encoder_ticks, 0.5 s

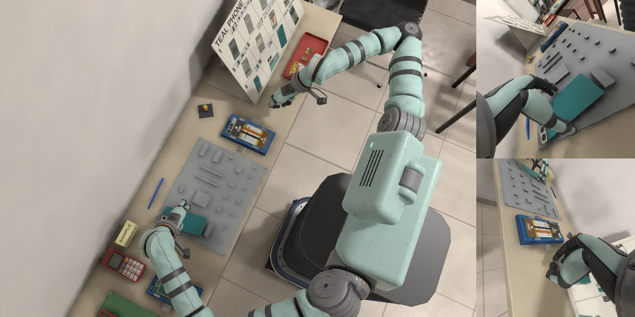R joints 27 86 -15 135 94 -67 38, 414 -250 66, 0 1 -100, 80 61 0, 0, tips 14 31 90, 15 48 92, 5 37 62. L joints 60 60 -43 88 126 -81 -27, 543 208 17, 0 -1 -100, -16 99 -1, 72, tips 13 3 105, 20 -81 106, 5 -82 106. Torso joints 195. Base. Camera 307 298 1257, 13 -26 -96, -91 -42 0
2350,3027,1878,3582,3117,1290,2479,0,14,31,90,15,48,92,5,37,62,2726,2728,1561,3048,3477,1121,1743,72,13,3,105,20,-81,106,5,-82,106,195,0,0,2048

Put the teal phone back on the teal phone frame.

2350,3027,1878,3582,3117,1290,2479,0,14,31,91,16,48,92,5,37,62,2722,2726,1561,3047,3472,1125,1739,67,13,-1,105,20,-77,106,5,-78,106,195,0,0,2048
